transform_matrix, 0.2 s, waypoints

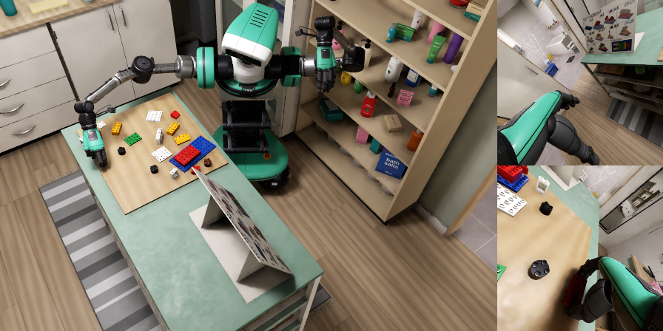R 580 -626 30, 4 -10 -99, 93 36 0, 57, tips 15 10 125, 23 83 126, 6 83 125, -10 40 59, -21 40 54. L 425 279 279, 1 0 -100, -100 0 -1, 96, tips 15 12 123, 21 -106 124, 4 -106 125, -13 -107 122, -28 -104 102. Base. Camera 1768 -104 1412, -63 5 -78, 6 100 1
right matrix: -0.362 0.931 0.041 0.580 0.926 0.364 -0.095 -0.626 -0.104 0.004 -0.995 0.030; gripper: 0.057; thumb: 0.015 0.010 0.125; index: 0.023 0.083 0.126; middle: 0.006 0.083 0.125; ring: -0.010 0.040 0.059; little: -0.021 0.040 0.054
left matrix: 0.002 -1.000 0.008 0.425 -1.000 -0.002 0.004 0.279 -0.004 -0.008 -1.000 0.279; gripper: 0.096; thumb: 0.015 0.012 0.123; index: 0.021 -0.106 0.124; middle: 0.004 -0.106 0.125; ring: -0.013 -0.107 0.122; little: -0.028 -0.104 0.102
base: 0.000 0.000 0.000

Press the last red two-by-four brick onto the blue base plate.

right matrix: -0.362 0.931 0.042 0.580 0.926 0.365 -0.095 -0.626 -0.104 0.004 -0.995 0.032; gripper: 0.043; thumb: 0.017 0.044 0.118; index: 0.022 0.064 0.123; middle: 0.005 0.065 0.121; ring: -0.010 0.041 0.057; little: -0.021 0.040 0.052
left matrix: 0.002 -1.000 0.007 0.425 -1.000 -0.002 0.003 0.279 -0.003 -0.007 -1.000 0.279
